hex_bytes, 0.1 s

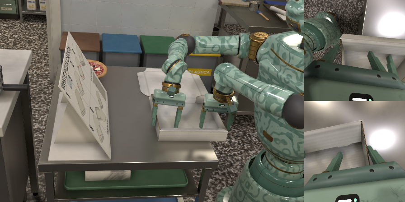R 121 706 1024, -6 92 -38, -98 -12 -13, 76. L 300 686 1011, 0 100 4, -100 0 1, 86. Base. Camera 1578, 5 51 86, 99 -10 0

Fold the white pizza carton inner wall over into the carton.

8008008008008008004C1800800800800800800373800800800
